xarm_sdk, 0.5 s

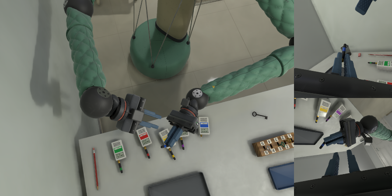R 718 490 270, -42 69 -59, -90 -36 22, 22. L 728 569 180, 99 10 8, 13 -81 -57, 8. Camera 845 559 923, -25 -21 -95, -65 76 0
right.set_servo_cartesian([717.9, 490.5, 270.1, 159.3, 51.0, -84.4])
right.set_gripper_position(169)
left.set_servo_cartesian([727.6, 568.7, 180.3, -81.5, -55.1, -91.1])
left.set_gripper_position(60)

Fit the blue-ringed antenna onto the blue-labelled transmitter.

right.set_servo_cartesian([720.1, 494.0, 239.9, 159.4, 50.9, -84.4])
left.set_servo_cartesian([683.7, 541.6, 199.0, -77.4, -37.4, -105.8])
left.set_gripper_position(2)
